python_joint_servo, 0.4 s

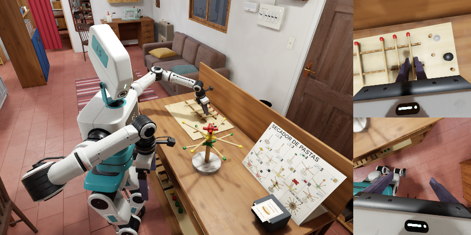R joints 0 116 31 122 -51 99 -137, 295 -327 290, 0 0 -100, 0 -100 0, 128. L joints 106 71 -117 84 81 -64 47, 536 536 65, 29 18 -94, 52 -86 -1, 19. Torso joints 378. Base. Camera 449 -853 949, -8 82 -56, 99 11 1
right.servo_j([-0.004, 2.027, 0.546, 2.128, -0.893, 1.731, -2.398])
right.gripper.move(0.128)
left.servo_j([1.841, 1.232, -2.040, 1.463, 1.418, -1.123, 0.826])
left.gripper.move(0.019)
torso.move(0.378)
base.move(0.000, 0.000, 0.000)

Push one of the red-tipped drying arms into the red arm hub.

left.servo_j([1.835, 1.232, -2.042, 1.461, 1.415, -1.114, 0.825])
